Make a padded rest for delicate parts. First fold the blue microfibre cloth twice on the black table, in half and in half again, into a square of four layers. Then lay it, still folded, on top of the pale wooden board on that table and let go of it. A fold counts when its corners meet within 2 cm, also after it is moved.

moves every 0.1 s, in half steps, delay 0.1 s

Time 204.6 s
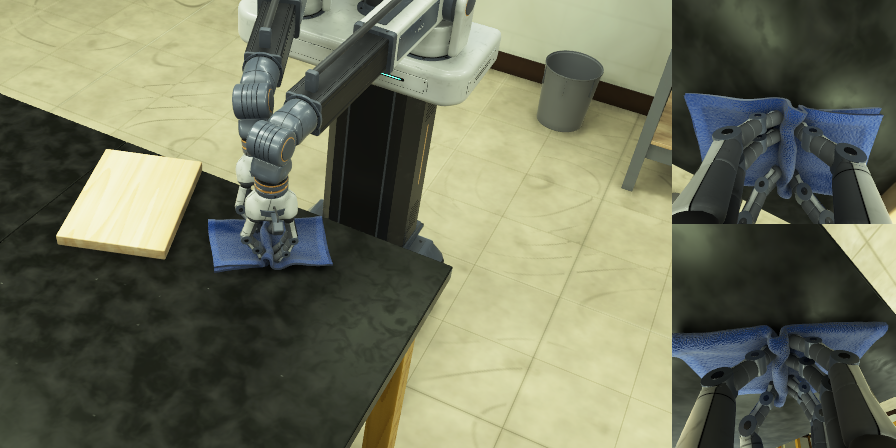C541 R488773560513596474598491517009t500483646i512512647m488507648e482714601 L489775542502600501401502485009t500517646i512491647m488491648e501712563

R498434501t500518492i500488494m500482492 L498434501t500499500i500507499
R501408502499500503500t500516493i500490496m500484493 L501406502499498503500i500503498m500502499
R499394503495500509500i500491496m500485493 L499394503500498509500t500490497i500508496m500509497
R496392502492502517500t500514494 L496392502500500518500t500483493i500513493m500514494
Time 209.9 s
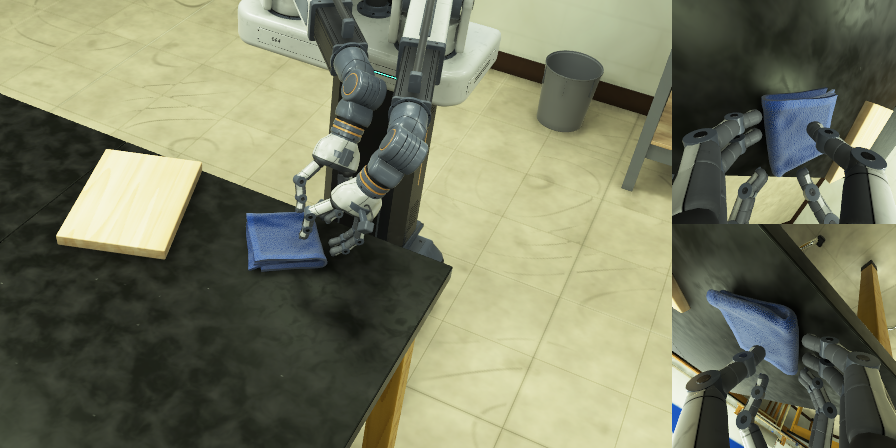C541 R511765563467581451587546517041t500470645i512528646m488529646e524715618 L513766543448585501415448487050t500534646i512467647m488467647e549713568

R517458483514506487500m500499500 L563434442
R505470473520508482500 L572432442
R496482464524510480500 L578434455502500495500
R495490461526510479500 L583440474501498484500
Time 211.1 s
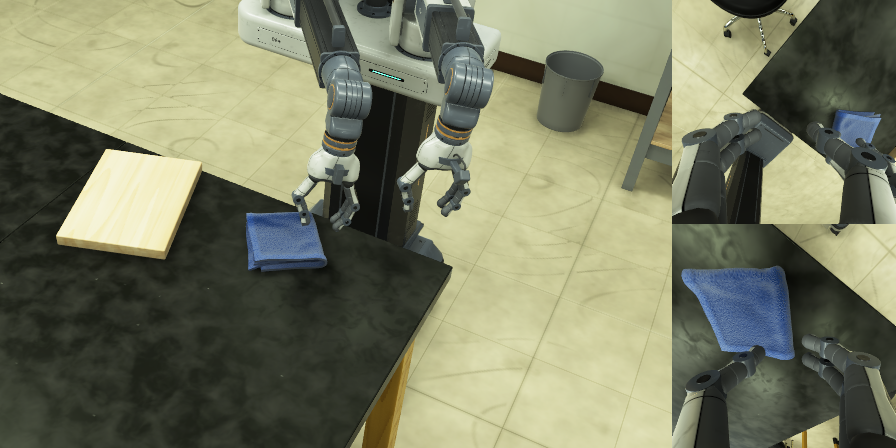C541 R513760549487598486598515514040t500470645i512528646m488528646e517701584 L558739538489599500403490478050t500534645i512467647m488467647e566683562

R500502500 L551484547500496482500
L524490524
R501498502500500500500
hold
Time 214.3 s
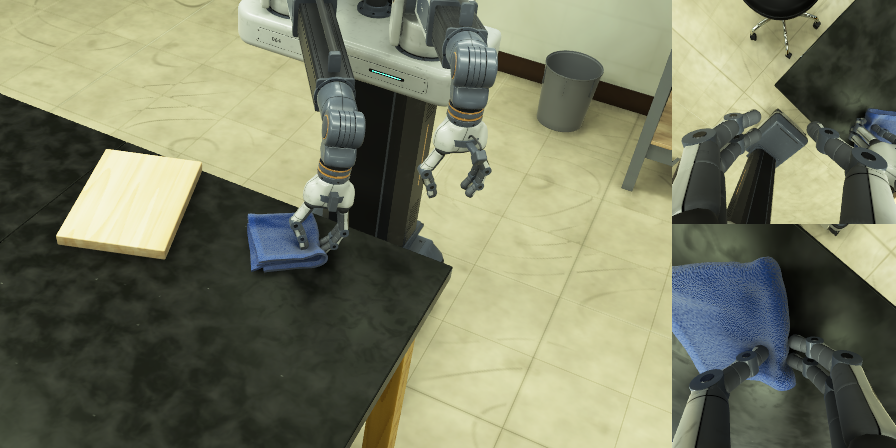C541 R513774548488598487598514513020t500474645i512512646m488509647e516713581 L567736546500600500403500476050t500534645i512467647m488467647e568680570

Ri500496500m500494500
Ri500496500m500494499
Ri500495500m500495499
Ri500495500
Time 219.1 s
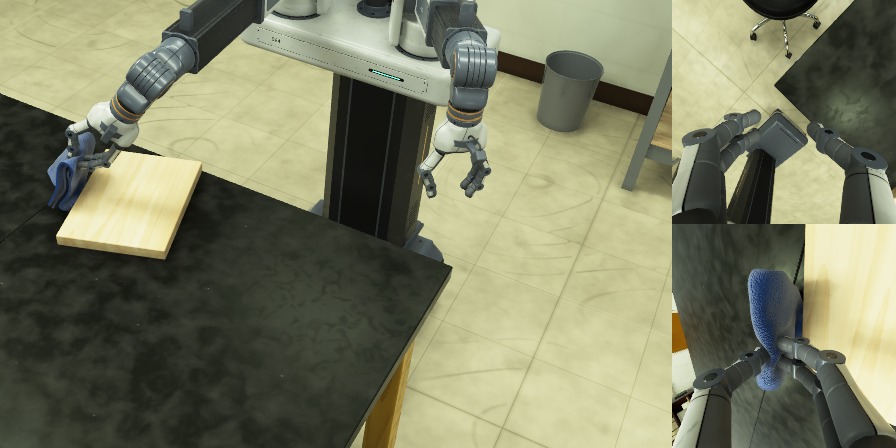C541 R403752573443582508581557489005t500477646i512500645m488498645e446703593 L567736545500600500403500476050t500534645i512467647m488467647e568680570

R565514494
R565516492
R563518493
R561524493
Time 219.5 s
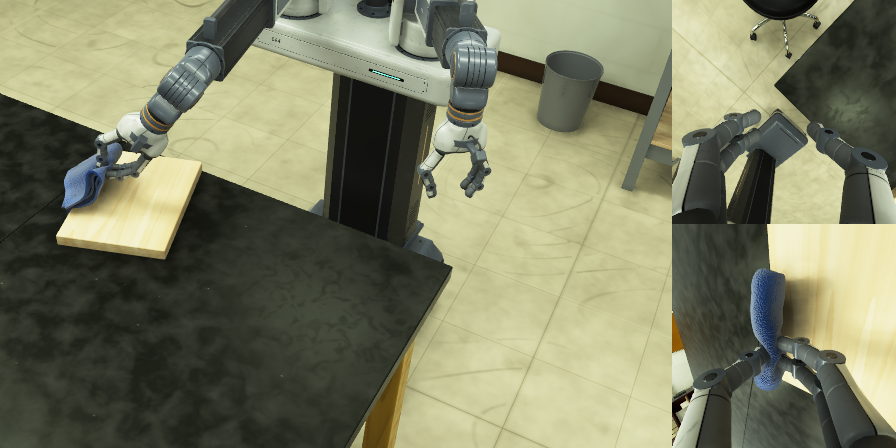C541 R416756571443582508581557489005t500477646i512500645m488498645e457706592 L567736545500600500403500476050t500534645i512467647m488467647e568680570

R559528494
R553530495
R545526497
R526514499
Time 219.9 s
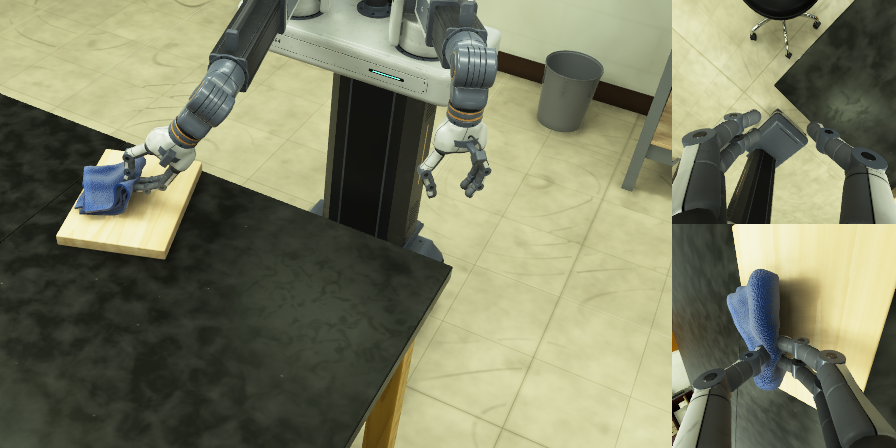C541 R428762570443582508581557489005t500477646i512500645m488498645e468711591 L567736545500600500403500476050t500534645i512467647m488467647e568680570

R511504499
hold
R499498503
hold
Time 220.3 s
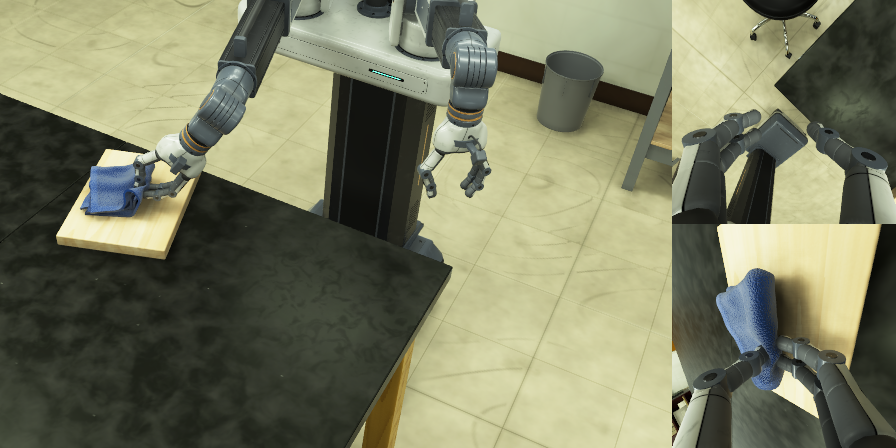C541 R432764569443582508581557489005t500477645i512500645m488498645e471713590 L567736545500600500403500476050t500534645i512467647m488467647e568680570

hold
R504496503i500494497m500493497
R507494501t500506498i500505500m500505500
R511492499t500494500i500524502m500523502
R513488500t500487500i500532501m500536501
R526478503t500485500i500531500m500533500
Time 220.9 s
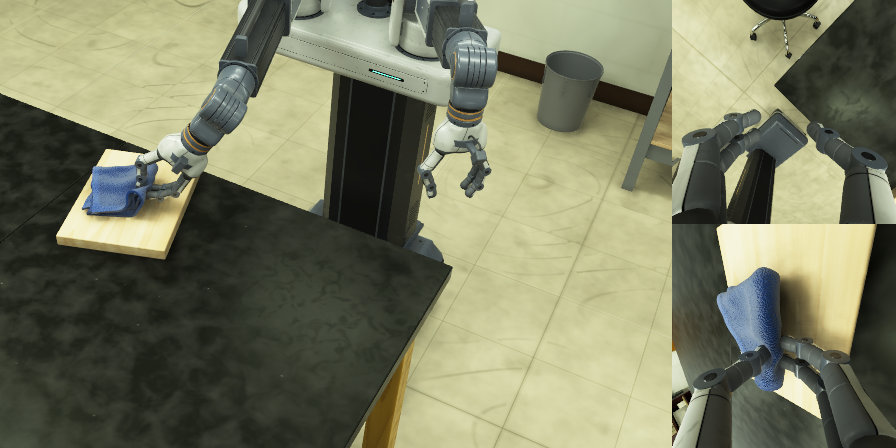C541 R433764569443582508581557489012t500477645i512507646m488504646e471713590 L567736545500600500403500476050t500534645i512467647m488467647e569680570

R539464508t500491500i500518499m500520499
R554446521
R563434535498502496500i500502500m500502500
R563428550495504489500
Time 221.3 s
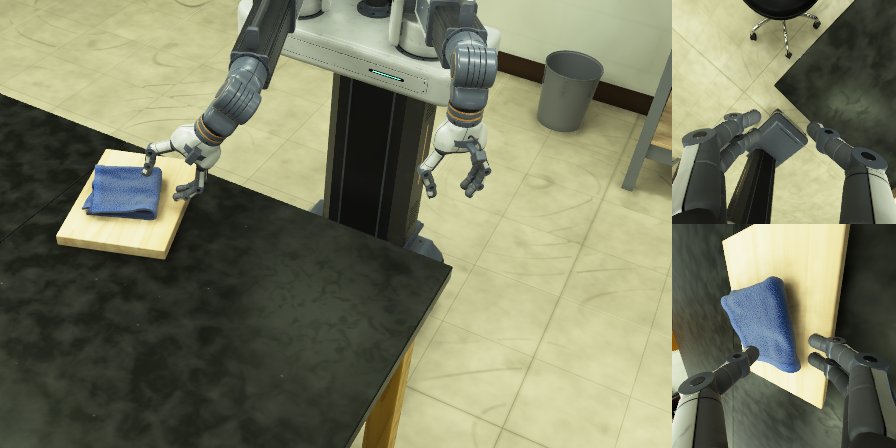C541 R440757571443582508581557489055t500463645i512535646m488535646e478707592 L567736545500600500403500476050t500534645i512467647m488467647e568680570

R557428560492508479500
R550426565491512471500
R543426564490514469500
R531428556491512471500
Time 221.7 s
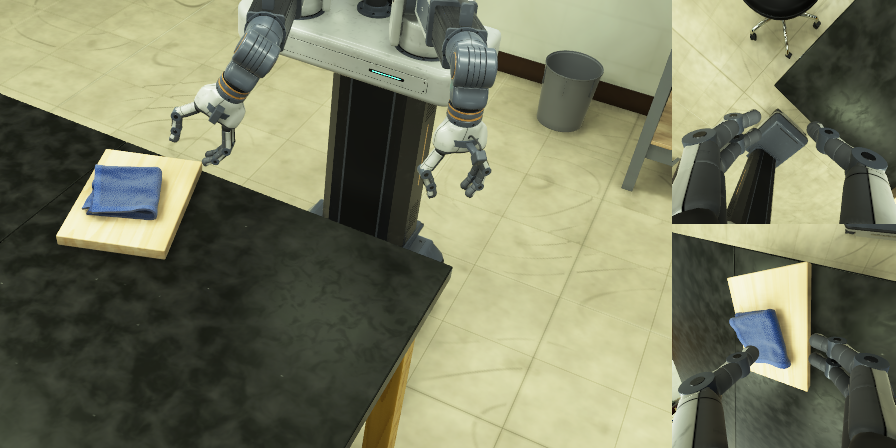C541 R453743582454589506587546483055t500463645i512536647m488536646e483692603 L567736546500600500403500476050t500534645i512467647m488467647e568680570

R520434543493510477500
R509456524498506486500
hold
R501496502
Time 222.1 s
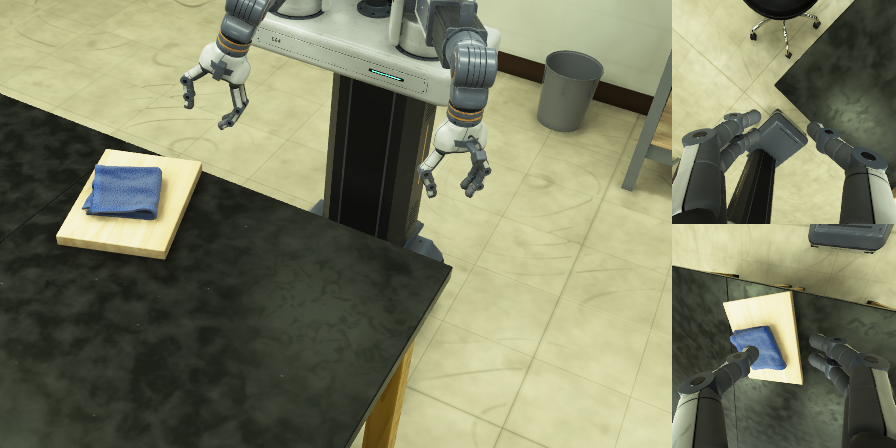C541 R458731590470595504592530475055t500463645i512536647m488536646e479679613 L567736546500600500403500476050t500534645i512467647m488467647e569680570

hold
R496498502498502501500t500503500i500496500m500496500
R471506500495510498500i500497500m500498500
R444514498493520494500t500503500i500497500m500497500
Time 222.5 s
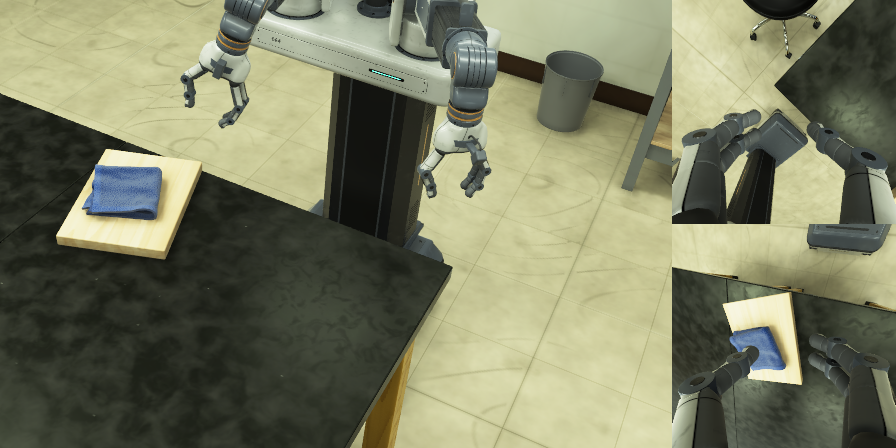C541 R458730590470595504592530474054t500464645i512535647m488535646e479679612 L567736546500600500403500476050t500534645i512467647m488467647e568680570

R423520496490532493500t500505499i500497499m500496499
R417522497488540493500t500501500i500499500m500499500
R421522497487544491500
R428520498487546491500
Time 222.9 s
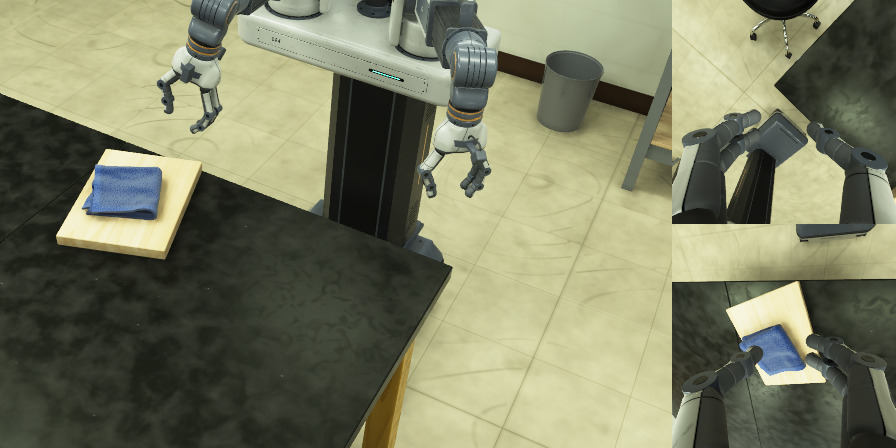C541 R444735589475597504586524454046t500468645i512532646m488531646e465681611 L567736546500600500403500476050t500534645i512467647m488467647e569680570

R435520497489548490500
R437520498489548490500
R442520499489546490500
R445520500490546489500
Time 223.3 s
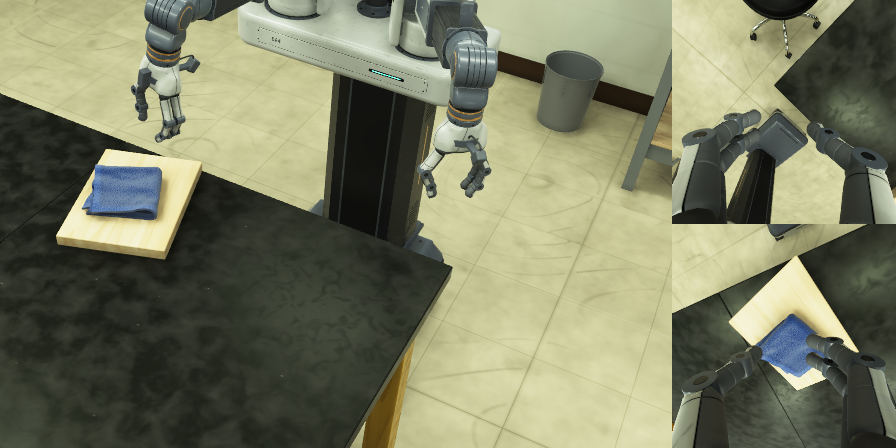C541 R430739588484599503567513427048t500467645i512532647m488532646e449684610 L567736546500600500403500476050t500534645i512467647m488467647e569680570

R446524499493546490500
R446526499493546490500
R446528499493548490500
R446530499495548489500
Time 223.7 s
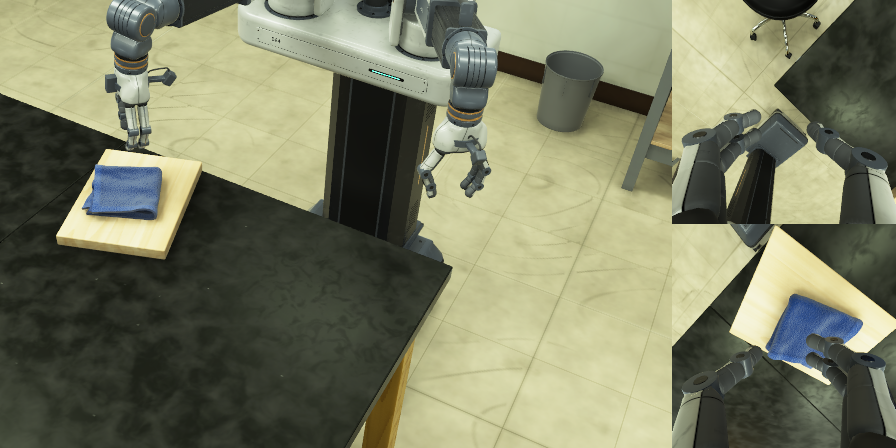C541 R419745587492600501540505409048t500467645i512532647m488532646e436688609 L567736546500600500403500476050t500534645i512467647m488467647e569680570

R451536499496542491500
R457536498497534493500
R474524501497520495500
R490506502499508498500
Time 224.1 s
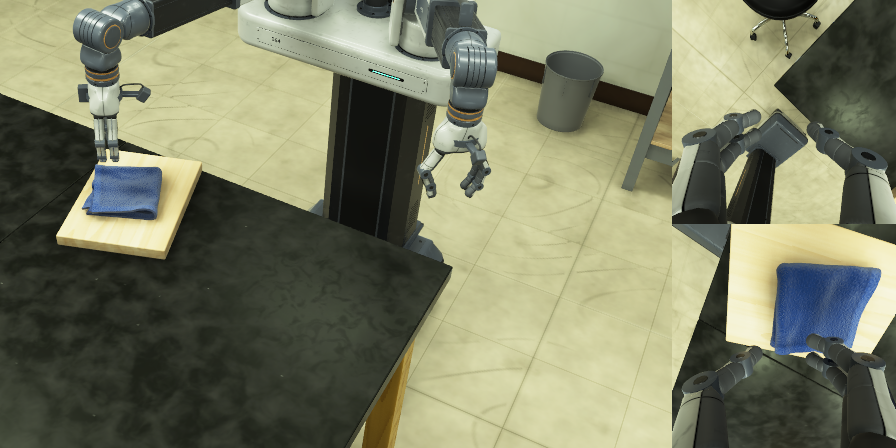C541 R409752586499600500511500401048t500467645i512532647m488532646e423694608 L567736546500600500403500476050t500534645i512467647m488467647e569680570

hold
hold
hold
hold
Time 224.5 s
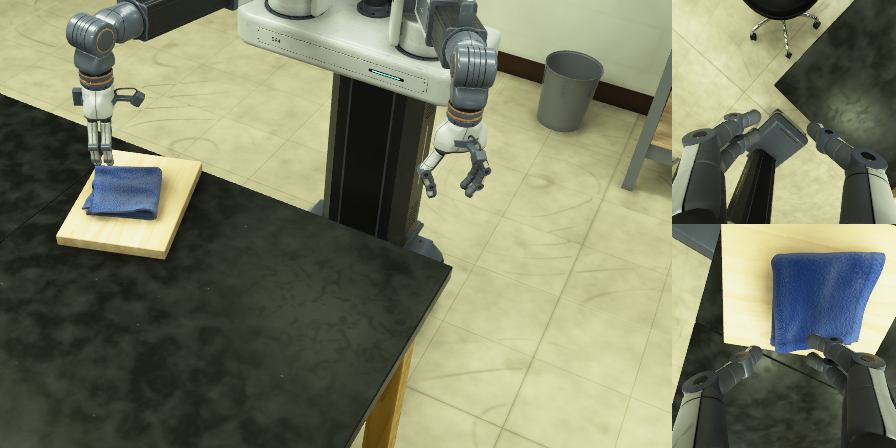C541 R408753586500600500507500400048t500467645i512532647m488532646e421695608 L567736546500600500403500476050t500534645i512467647m488467647e568680570

R497502508491502500500t500508500i500492500m500492500
R495508513482504500500t500512500i500488500m500488500
R495514518478504499500t500512500i500488500m500488500
R497518512475504498500t500502500i500498500m500498500
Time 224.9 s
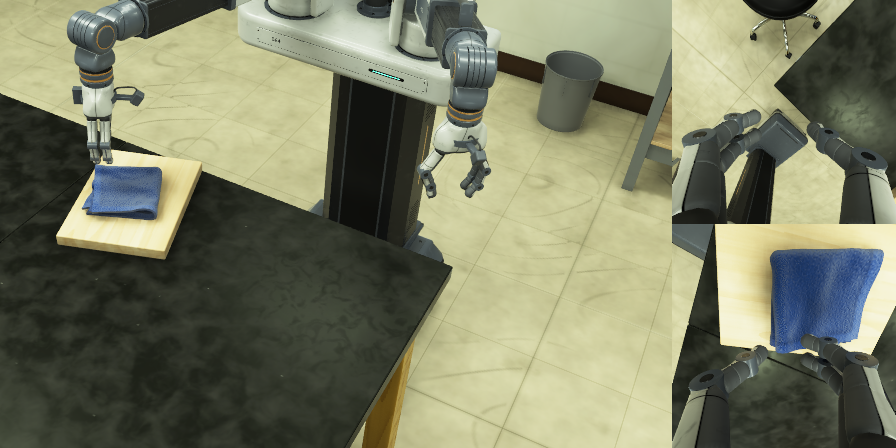C541 R407755587500600492506492400031t500476646i512524647m488524647e421696612 L567736546500600500403500476050t500534645i512467647m488467647e568680570

R498522510475504498500t500506498i500495499m500495499
R499522507478504499500t500502500i500499500m500499500
R499524507484504499500t500507499i500495499m500495499
R500524504491502500500t500509497i500493498m500493498
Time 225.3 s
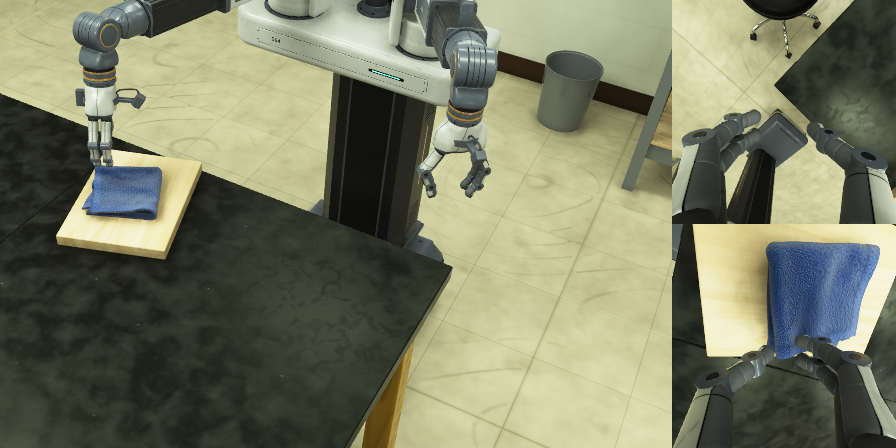C541 R407759588500597476503476403022t500481645i512520646m488520646e421701623 L567736546500600500403500476050t500534645i512467647m488467647e569680570

R501522502t500501500i500499500m500499500
R502514499t500496501i500501501m500501501
R500508500
Rt500497501
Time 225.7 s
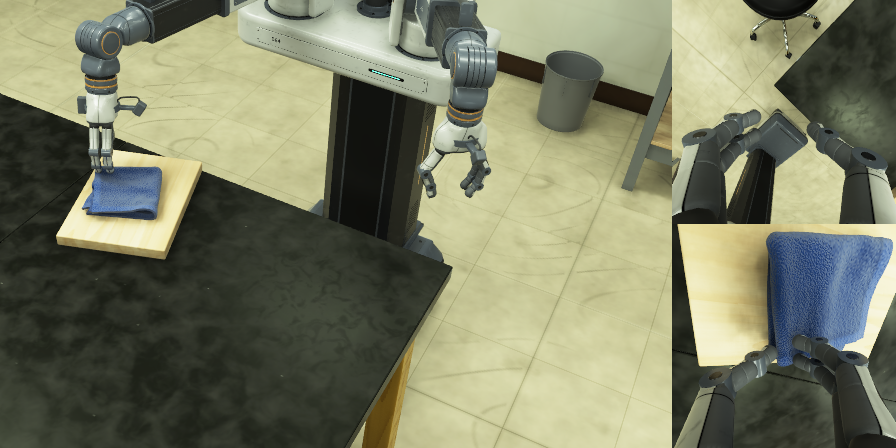C541 R407764588500597474502474403018t500483645i512517646m488517646e421705625 L567736546500600500403500476050t500534645i512467647m488467647e568680570

R501498502
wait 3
R501498502t500504500i500495500m500495500
R501500502
Rt500504500i500495500m500495500
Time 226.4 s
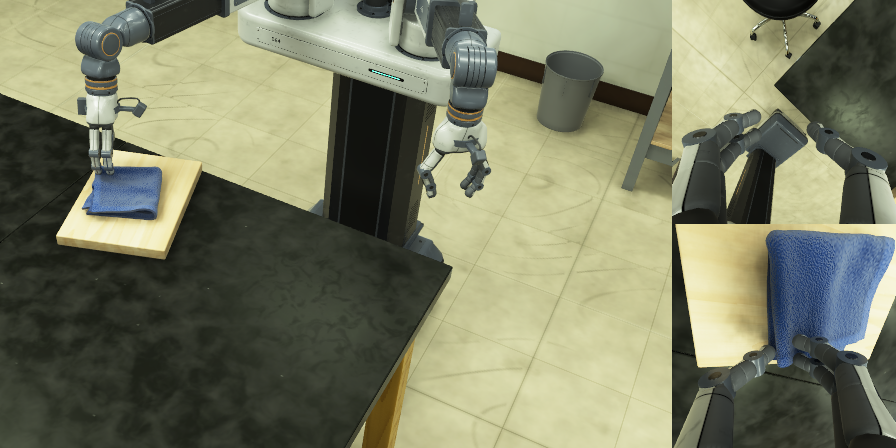C541 R407764588500597474502474403016t500483645i512516647m488516647e421706625 L567736546500600500403500476050t500534645i512467647m488467647e568680570

Rt500504500i500495500m500495500
Rt500504500i500495500m500495500
Rt500504500i500495500m500495500
Rt500504500i500494500m500495500
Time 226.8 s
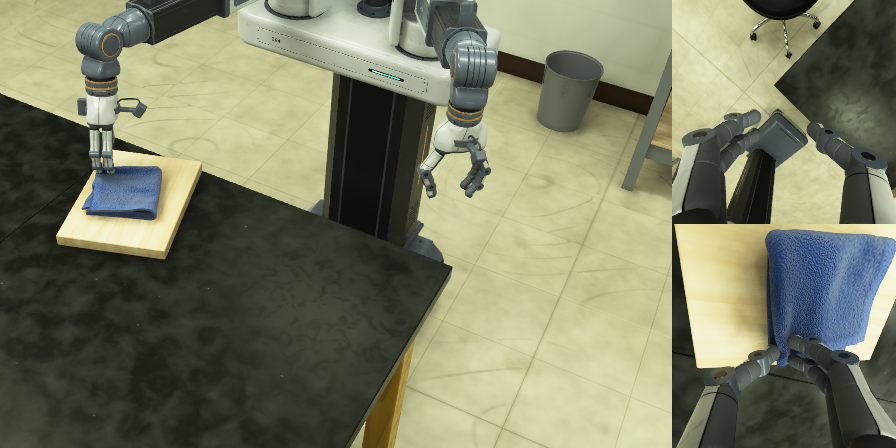C541 R407765588500597474502474403007t500487645i512511647m488511647e421706625 L567736546500600500403500476050t500534645i512467647m488467647e569680570

Rt500505500i500494500m500494500
Rt500506500i500492499m500494500
Rt500506499i500491498m500494499
R500492504t500503499i500494498m500498499
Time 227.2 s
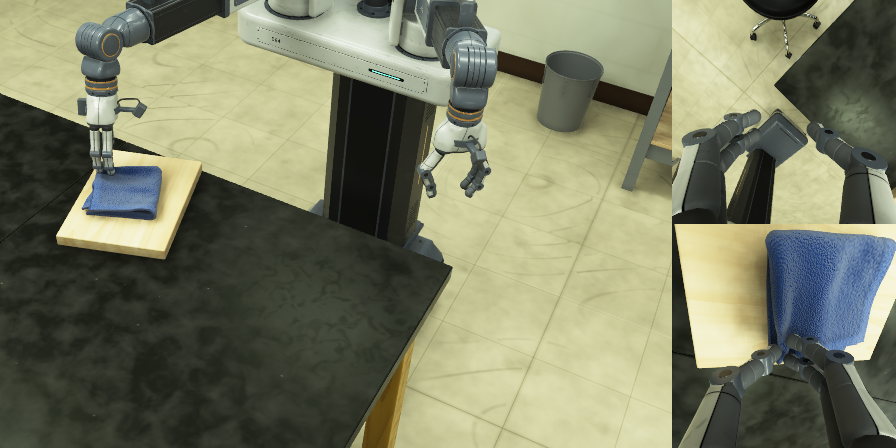C541 R407765588500597474502474403002t500489647i512510649m488506648e421706625 L567736546500600500403500476050t500534645i512467647m488467647e569680570

R501486506t500509496i500489495m500494497
R502484508500502500500t500514494i500485494m500490496
R502486510500506500500t500517492i500484492m500488494
R502490508i500484493m500489495
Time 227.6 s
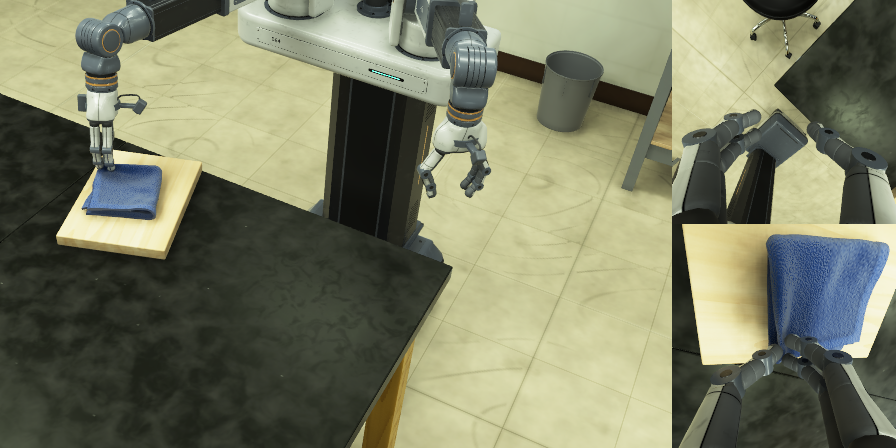C541 R407763589500597474501474403000t500491646i512506648m488505647e421705626 L567736546500600500403500476050t500534645i512467647m488467647e568680570

hold
Rt500514493
hold
R502498504
R503498507
R505496511
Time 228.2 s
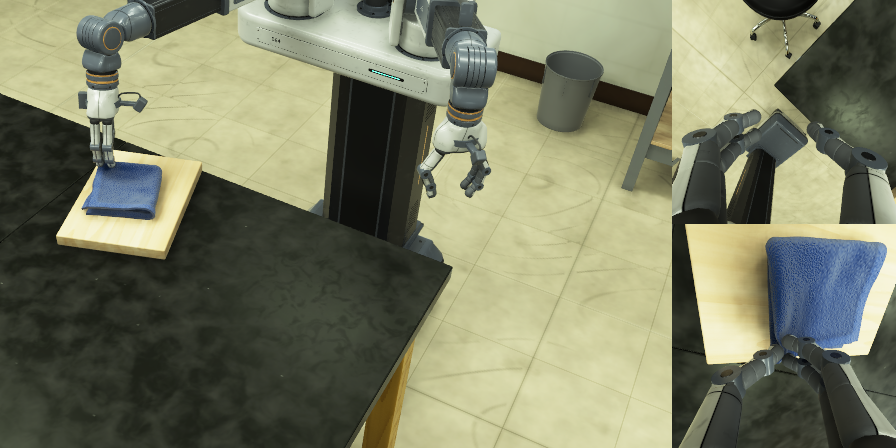C541 R407762590500597474500474403000t500491646i512506648m488504647e422704627 L567736546500600500403500476050t500534645i512467647m488467647e568680570

R503498512
R502500510
R503504505
R502506504
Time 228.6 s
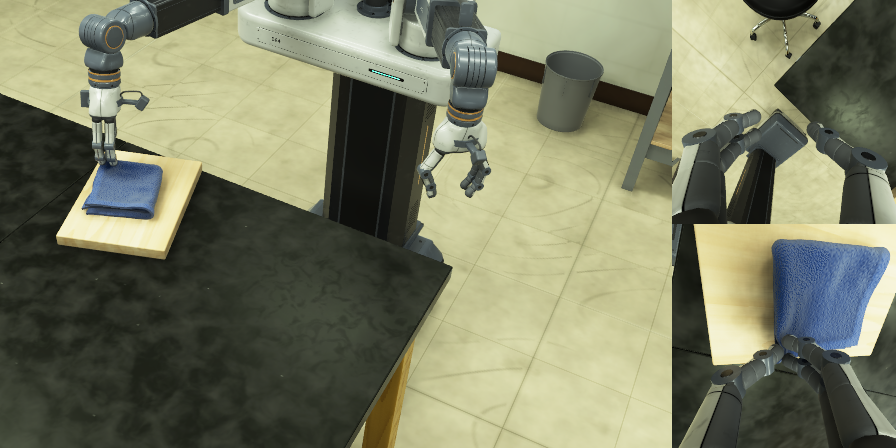C541 R407762592500597474500474403000t500491646i512506648m488504647e423704628 L567736546500600500403500476050t500534645i512467647m488467647e568680570

R501504502
hold
hold
R500496504i500488494
R501496506t500505496i500496496m500498497
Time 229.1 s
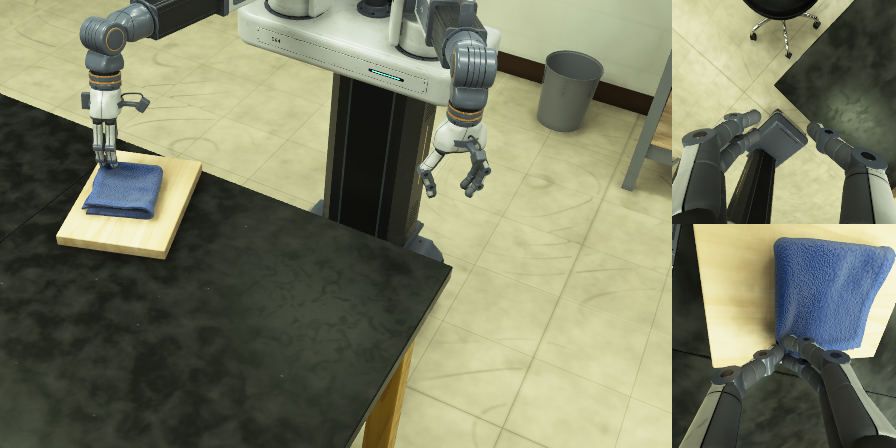C541 R408763592500597474500474403000t500491646i512506648m488504647e423705628 L567736546500600500403500476050t500534645i512467647m488467647e568680570

R501494506t500489499i500512499m500514500
R501494506t500479500i500523499m500523500
R501494506t500477501i500525500m500525500
R501492506t500486500i500516500m500516500
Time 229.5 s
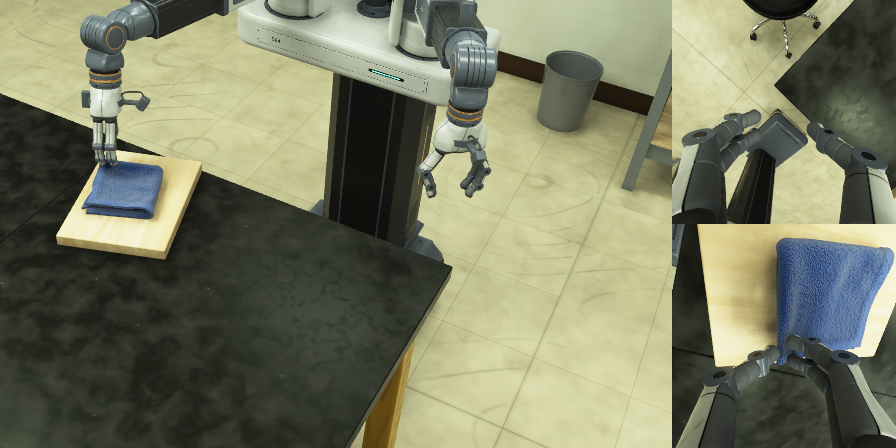C541 R408763593500597474500474403015t500482645i512515646m488515647e423705629 L567736546500600500403500476050t500534645i512467647m488467647e568680570

R499476507t500494500
R496456506
R491430509502498499500
R484414512504498500500
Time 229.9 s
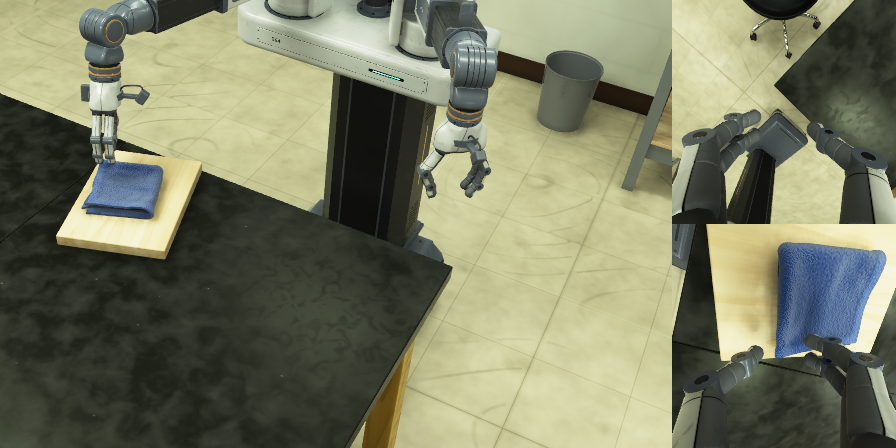C541 R407759594500597474500474403045t500468645i512531646m488530646e423701630 L567736546500600500403500476050t500534645i512467647m488467647e568680570

R475404516509494500500
R473402517515490499500
R476410516515490499500
R485426511513492500500
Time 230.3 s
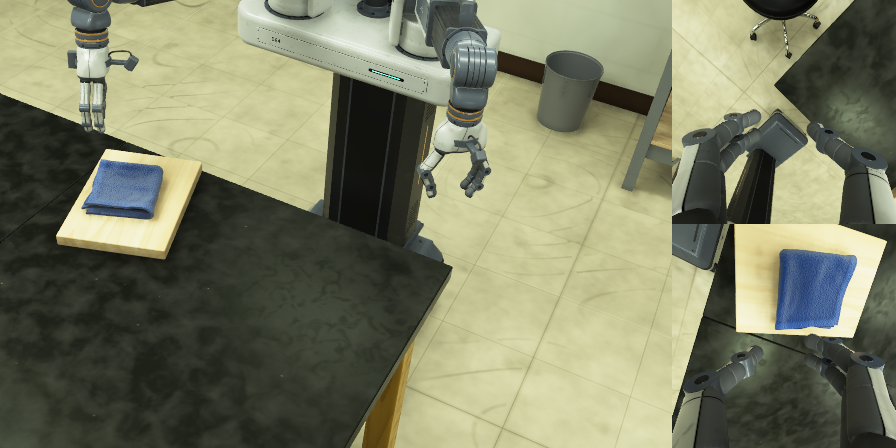C541 R403741596501598480504480402045t500468646i512531646m488530646e418685629 L567736546500600500403500476050t500534645i512467647m488467647e569680570

R493456508
hold
hold
hold
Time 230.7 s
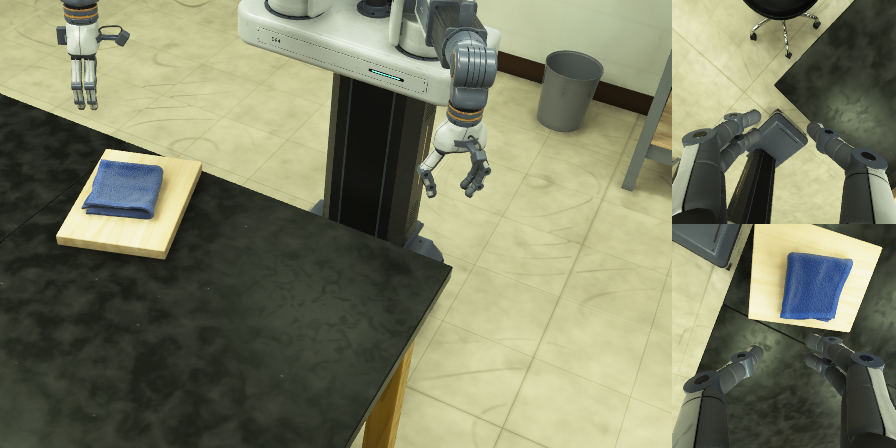C541 R401731598501599486507486401045t500468646i512531646m488530646e415676626 L567736546500600500403500476050t500534645i512467647m488467647e568680570

hold
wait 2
R501500502
hold
R501498502
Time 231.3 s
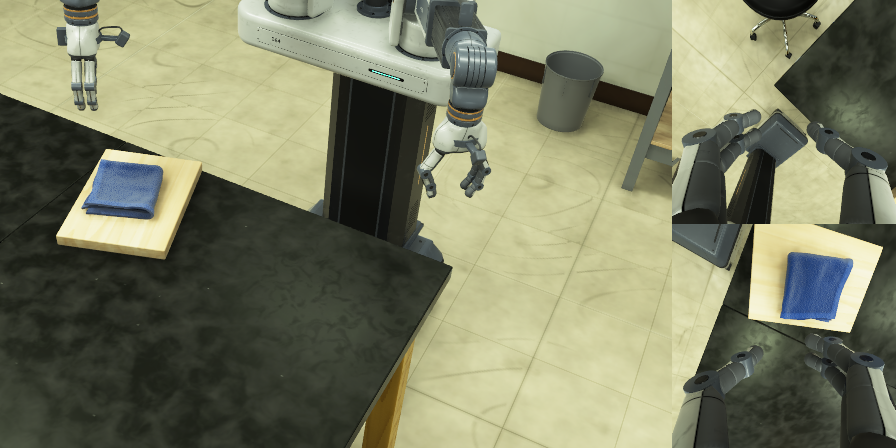C541 R401731598501599486507486401045t500468646i512531646m488530646e415677626 L567736546500600500403500476050t500534645i512467647m488467647e568680570

hold
hold
hold
hold
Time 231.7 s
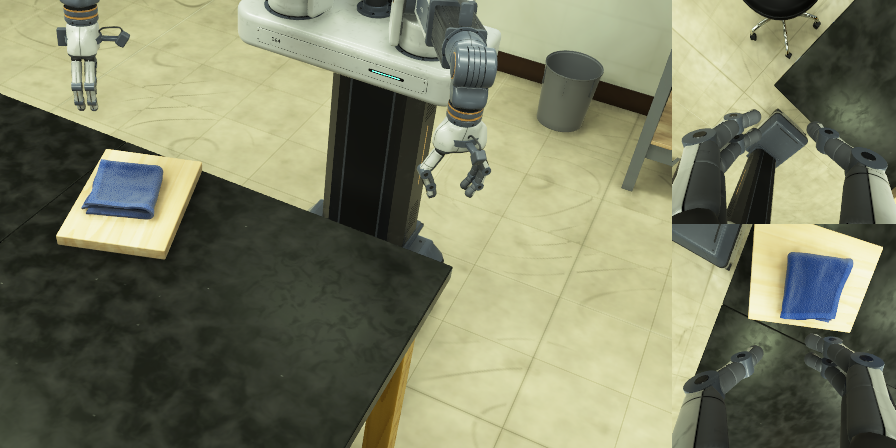C541 R401731598501599486507486401045t500468646i512531646m488530646e415677626 L567736546500600500403500476050t500534645i512467647m488467647e568680570

hold
hold
hold
hold
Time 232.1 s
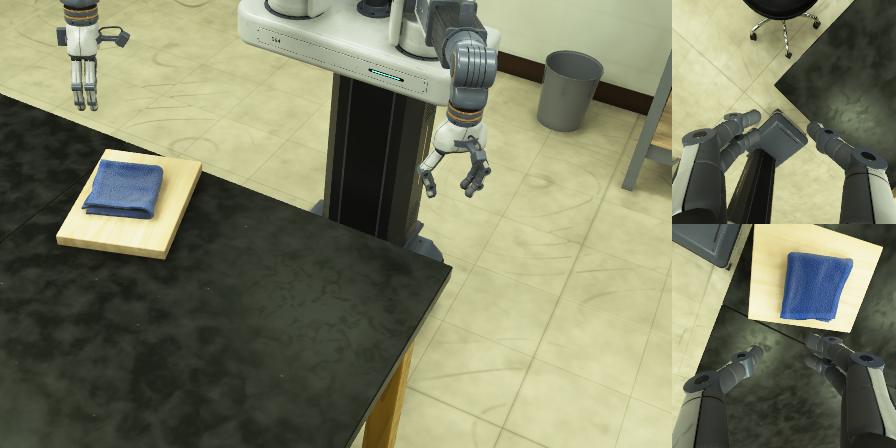C541 R401731598501599486507486401045t500468646i512531646m488530646e415677626 L567736546500600500403500476050t500534645i512467647m488467647e568680570

done
